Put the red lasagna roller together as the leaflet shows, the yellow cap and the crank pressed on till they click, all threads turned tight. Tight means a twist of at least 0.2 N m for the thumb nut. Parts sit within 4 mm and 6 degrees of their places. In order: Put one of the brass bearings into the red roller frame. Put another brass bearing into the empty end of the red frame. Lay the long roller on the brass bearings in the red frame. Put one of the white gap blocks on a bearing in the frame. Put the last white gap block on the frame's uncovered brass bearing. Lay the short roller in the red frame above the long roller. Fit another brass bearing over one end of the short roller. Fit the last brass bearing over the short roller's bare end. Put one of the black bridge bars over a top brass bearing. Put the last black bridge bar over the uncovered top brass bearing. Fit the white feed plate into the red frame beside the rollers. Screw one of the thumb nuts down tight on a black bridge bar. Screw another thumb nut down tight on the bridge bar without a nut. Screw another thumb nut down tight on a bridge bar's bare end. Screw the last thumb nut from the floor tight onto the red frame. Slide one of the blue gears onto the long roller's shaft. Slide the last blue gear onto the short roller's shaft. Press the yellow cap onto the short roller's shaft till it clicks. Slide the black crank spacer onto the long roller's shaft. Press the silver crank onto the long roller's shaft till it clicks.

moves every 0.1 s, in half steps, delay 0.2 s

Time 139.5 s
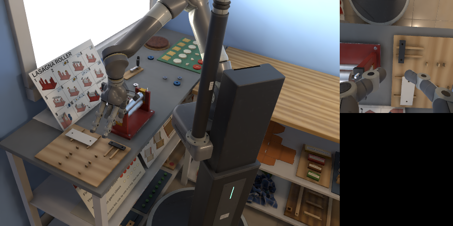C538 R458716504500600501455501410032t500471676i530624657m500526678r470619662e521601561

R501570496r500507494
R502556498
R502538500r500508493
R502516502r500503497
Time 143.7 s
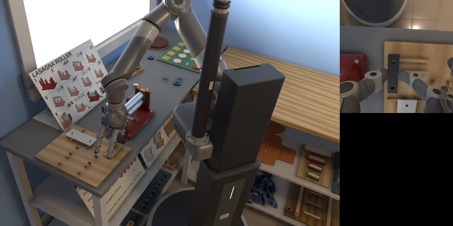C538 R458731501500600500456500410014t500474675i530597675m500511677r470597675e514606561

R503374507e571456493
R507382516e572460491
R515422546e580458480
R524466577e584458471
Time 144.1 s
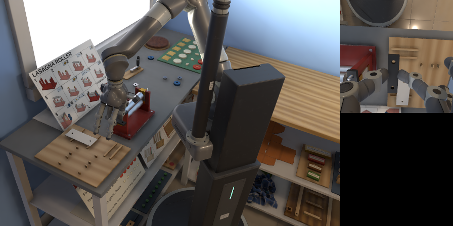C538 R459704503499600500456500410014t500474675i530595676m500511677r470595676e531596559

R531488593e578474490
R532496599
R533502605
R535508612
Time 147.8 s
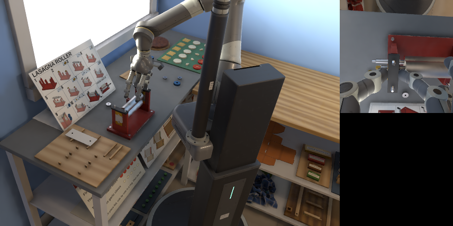C538 R480715572499600497456497410018t500472676i530595676m500513678r470595676e568600576

Ri500517491m500515500r500517491
Rt500498500i500517490m500516500r500517490
Rt500503500i500516489m500514501r500516489
Rt500505500i500514490m500513502r500514489
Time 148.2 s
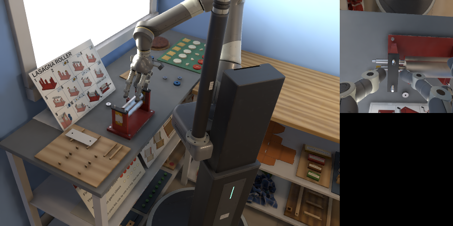C538 R480714572499600497456497410030t500467676i530606670m500520676r470606670e568600576

Ri500511492m500511502r500511492
Ri500506495r500507495
Ri500502498m500510503
Ri500501499
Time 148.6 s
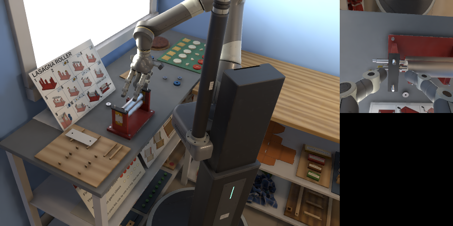C538 R480714572499600497456497410034t500471676i530624658m500528676r470624658e568600576

Ri500503497m500505503
Rm500504503
Rm500503503
Ri500504496m500503503
Rm500502502
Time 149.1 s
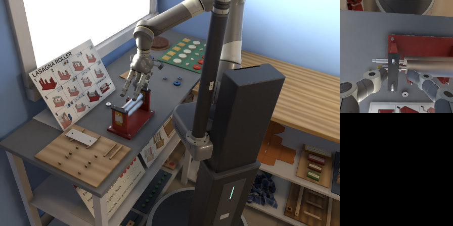C538 R480714572499600497456497410034t500472676i530622659m500528679r470624657e569600576

Rm500502502
Rm500502502
Rm500501502
hold
Rm500501501
R502500500m500501501
R502486500m500500501
R500472500e508494491
R500466500m500498499
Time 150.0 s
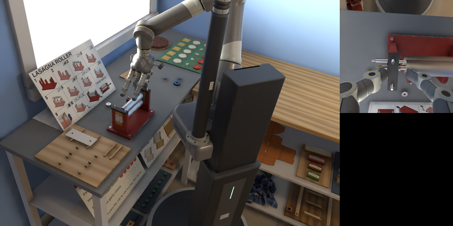C538 R480713572499600497456497410034t500472676i530622659m500529680r470624657e569599575

R500474500m500498498
hold
R500498500
hold
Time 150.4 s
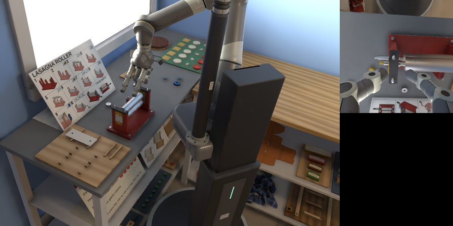C538 R480707572499600497456497410031t500472676i530622659m500526678r470624657e571598574

hold
Rt500497501i500502498m500503501r500499501
Rt500481506i500494505m500518505r500491507
Rt500458506i500487510m500535505r500481514
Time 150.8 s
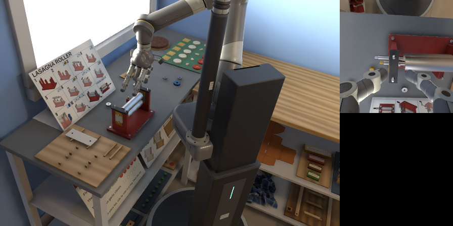C538 R480707572499600497456497410032t500471676i530622659m500527678r470624657e571598574

Rt500444500i500479514m500552500r500475516
Ri500476512m500547495r500475513
Rr500483508
Rt500486495
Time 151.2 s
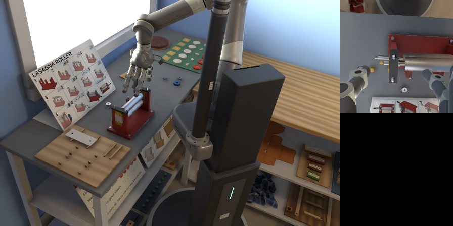C538 R480707572499600497456497410143t500417680i530594678m500583680r470595676e571598574

hold
hold
R487492485500492500500t500499499i500499500m500499500
R468482469500482500500t500504502i500496502m500496502r500496502
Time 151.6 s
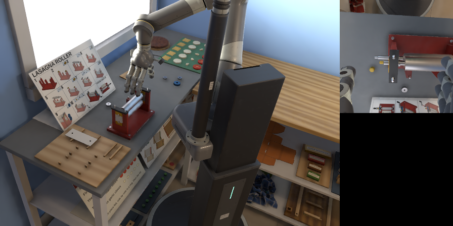C538 R480707572499600497456497410152t500409677i530590678m500590678r470591678e571598574

R445472449502470500500t500502499i500496500m500497500r500496500
R430470434502460500500t500504502i500497501m500498501r500498501
R421482422500454500500t500511504i500495502m500495502r500495502e418512511
R415496418500454500500t500500499i500501500m500501500r500501500e407528525
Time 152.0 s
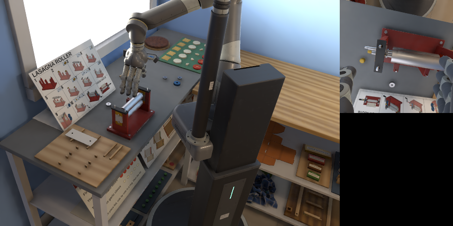C538 R469702561500600498476498403151t500412677i530586679m500587679r470587679e561598574

R417514421502454502500t500506502i500496501m500497501r500496501e401534522
R422528424502454502500t500512502i500493501m500494501r500493501e400534509
R424542424500454502500t500495497i500503498m500503498r500503498
R424556424500454502500t500496498i500503499m500503499r500504499
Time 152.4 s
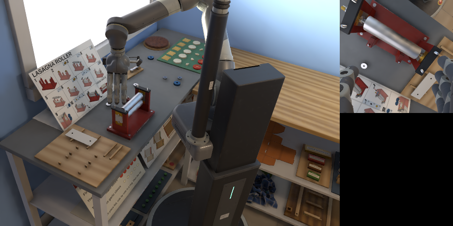C538 R449705541501600499517499401137t500422680i530580680m500582680r470581680e539605577

R424564426500452502500t500490496i500505498m500503498r500504498
R424564426502452502500m500500499e395558484
R424564426501452504500
R424566426499452504500
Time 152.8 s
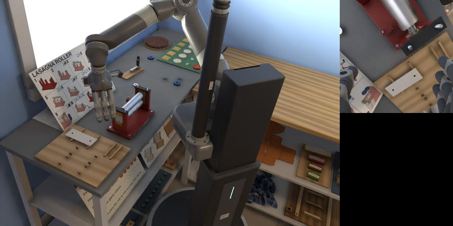C538 R432719524502600500551499414149t500413676i530586678m500585678r470585678e514616574

R427562429500454502500
R430558436502458502500
R448552454501470504500e446550468
R474546476499484504500
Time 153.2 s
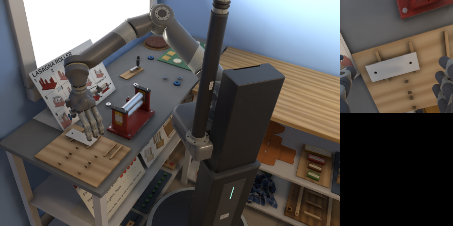C538 R416733509502600501577499436150t500412676i530586678m500585678r470586678e493629563

R493528496499494504500
hold
R500500502
hold
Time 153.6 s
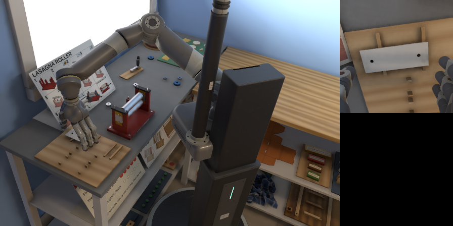C538 R414738507501600500580500440150t500412676i530586678m500585678r470586678e489635562

hold
hold
R500514500
R498528500
R498530500
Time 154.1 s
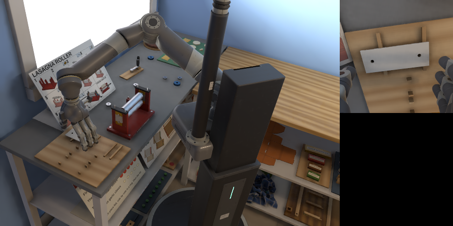C538 R414738507500600500580500440150t500412676i530586678m500585678r470586678e488635562

R500524500
R502512500
hold
hold
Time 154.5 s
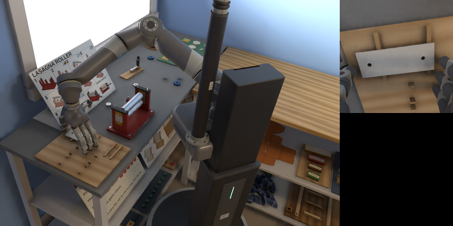C538 R414745507500600500580500440150t500412676i530586678m500585678r470586678e487638562

Rt500505500i500496500m500496500r500496500
Rt500511500i500489500m500489500r500489500
Rt500508502i500497501m500497501r500497501
R500500500t500500499i500499500m500499500r500499500
Rt500499500i500498500m500499500r500499500
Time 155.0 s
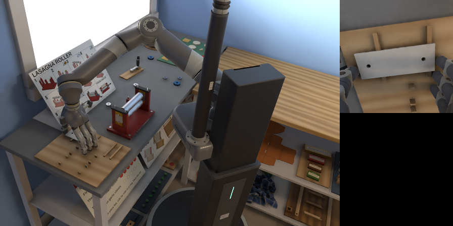C538 R414745507500600500580500440135t500420676i530579678m500578678r470578679e487638562

Rt500512503i500490501m500491501r500491501
Rt500525504i500485502m500485502r500486502
Rt500530504i500484503m500483503r500484503
R498500502500500500500i500479503r500488502
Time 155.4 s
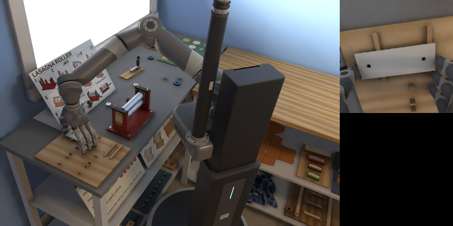C538 R414744507500600500580500440129t500423678i530578678m500576679r470574679e487638562

R497502503t500526501i500470503m500487501r500491500
Ri500466503r500495499
Rt500524500i500465503m500487500
Rt500517500i500476504m500493500r500498500
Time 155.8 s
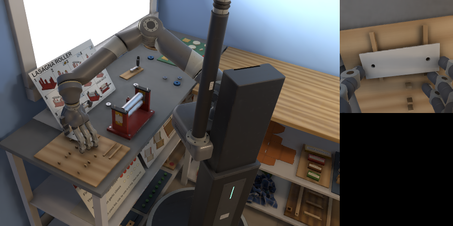C538 R414744506500600500580499440116t500429679i530583677m500569680r470562680e487638562

Rt500510501i500480504m500499500r500503500
R499500504t500504500i500483503m500503499r500507499
R499486504t500497499i500486503m500506499r500510499
R503468507502504500500t500492498i500492502m500506499r500511498
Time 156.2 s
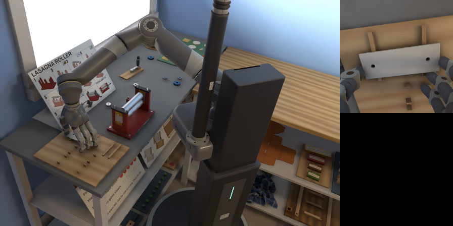C538 R414744507500600500580500440120t500427678i530582677m500570679r470565680e487638562

R514452519502518500500m500504500e525470516
R529444537500534500500
R542436554500548500500t500502500
R550428564502560500500t500503500i500499500
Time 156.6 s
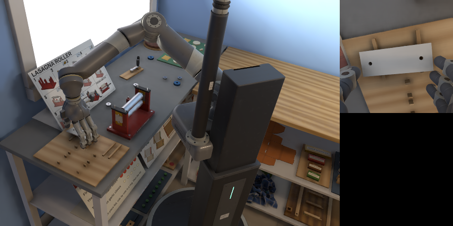C538 R418733513500600500567500426131t500420676i530575679m500575679r470574678e493631565

R553422569502564500500
R554420571500564500500e583440524
R554422571500564498500e584444518
R552426571502564498500m500500499e582444507
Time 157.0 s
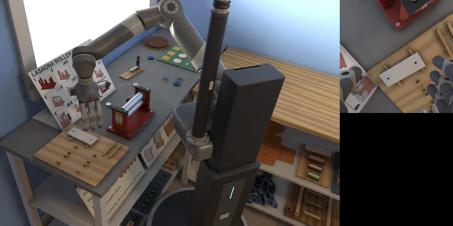C538 R430716528499600502524502403128t500423676i530574679m500575679r470574678e511617572

R556438573502564498500
R561456579500564500500
R564482583500564500500
R564506585502562500500e568476506
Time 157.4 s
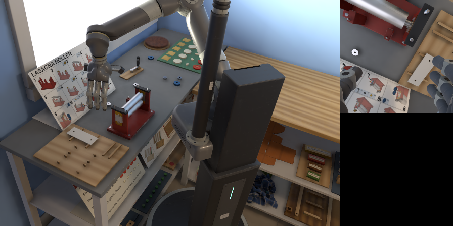C538 R441704543499600503481502402128t500423676i530574679m500575678r470574678e530605573

R552528573502556500500
R541546556502546500500
R526556532500526500500
R511558515
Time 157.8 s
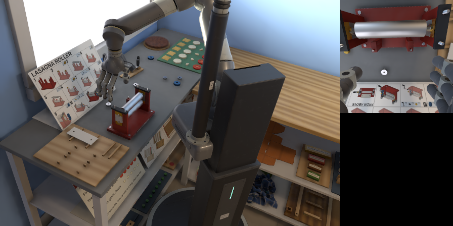C538 R453711560499600504440503420128t500423676i530574679m500575678r470574678e542601575

R503552505
R500542500
R500522498502500500500
hold
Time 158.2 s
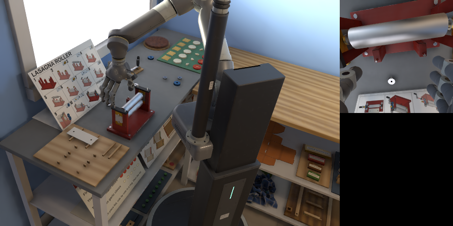C538 R454721561500600504439503421128t500423676i530574679m500575678r470574678e539605578

R500500500
hold
R500496500t500496499i500504499m500504500r500505500
R500480500t500489499i500511499m500511500r500512500e510498500
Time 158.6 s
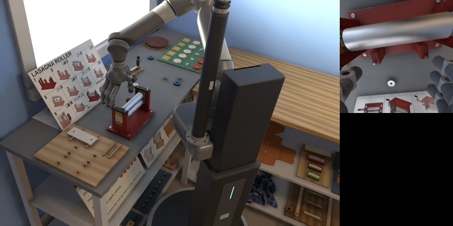C538 R454722561499600504439503421128t500423676i530574678m500575678r470574678e538605578

R500460500t500489500i500511500
R495442493500504500500
R486436481500510500500r500501500
R465448456498532500500
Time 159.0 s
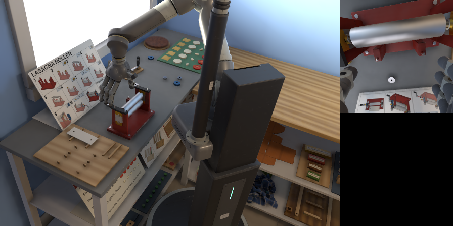C538 R453712560499600504437503422150t500412676i530586678m500586678r470586678e541602576

R445464433498554500500
R432474418498564502500e432500465
R427478411498568502500e428506464
R429484409498568502500e425512459
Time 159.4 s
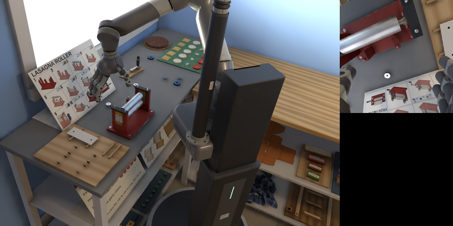C538 R440704544500600503411502455151t500412676i530586678m500586678r470586678e532600568

R429494411497568503500e427516460
R440526426499570504500e431524469
R456560446500570502500
R471590465497568503500
